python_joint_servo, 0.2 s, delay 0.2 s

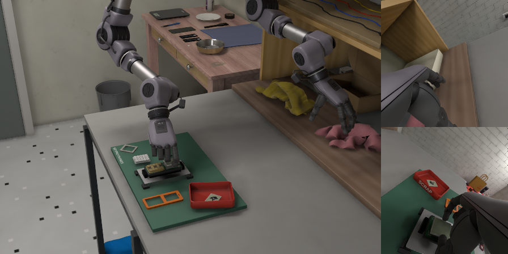R joints -18 16 92 -11 -42 45, 371 -416 52, 4 -1 -100, 87 -48 4, 16, tips 15 24 108, 23 67 110, 5 44 63, -12 42 56, -28 40 51. L joints 33 -17 52 153 52 -157, 642 -2 141, 1 -1 -100, -99 -14 -1, 96, tips 15 12 123, 26 -105 124, 5 -106 125, -16 -106 122, -40 -102 103. Torso joints 791. Base. Camera 1384 -1250 890, -65 59 -48, 68 74 -1
right.servo_j([-0.309, 0.273, 1.601, -0.200, -0.730, 0.781])
right.gripper.move(0.016)
right.move_thumb(0.015, 0.024, 0.108)
right.move_index(0.023, 0.067, 0.110)
right.move_middle(0.005, 0.044, 0.063)
right.move_ring(-0.012, 0.042, 0.056)
right.move_little(-0.028, 0.040, 0.051)
left.servo_j([0.581, -0.295, 0.914, 2.666, 0.899, -2.736])
left.gripper.move(0.096)
left.move_thumb(0.015, 0.012, 0.123)
left.move_index(0.026, -0.105, 0.124)
left.move_middle(0.005, -0.106, 0.125)
left.move_ring(-0.016, -0.106, 0.122)
left.move_little(-0.040, -0.102, 0.103)
torso.move(0.791)
base.move(0.000, 0.000, 0.000)

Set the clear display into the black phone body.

right.servo_j([-0.298, 0.285, 1.569, -0.145, -0.710, 0.796])
right.gripper.move(0.001)
right.move_thumb(0.015, 0.030, 0.106)
right.move_index(0.022, 0.061, 0.107)
right.move_middle(0.005, 0.044, 0.064)
right.move_ring(-0.011, 0.041, 0.057)
right.move_little(-0.027, 0.040, 0.051)
